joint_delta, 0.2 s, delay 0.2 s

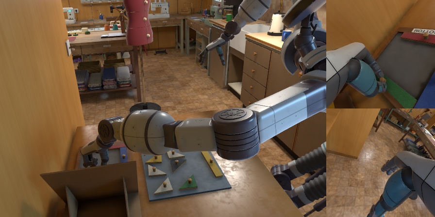R joints 30 142 -34 122 -24 5 154, 560 -546 224, 0 0 -100, 100 0 0, 119, tips 21 -14 152, 30 130 154, 6 130 155. L joints 118 51 -98 72 77 -43 25, 939 417 41, -1 -1 -100, -100 6 1, 2, tips 21 -40 153, 24 -72 155, 8 -54 89. Torso joints 353. Base. Camera 433 1197 738, 24 -87 -44, -97 -25 -4

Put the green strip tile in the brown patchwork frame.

Rt500500500i500500500 L501500501501500499500501t500501500i500499500m500500500
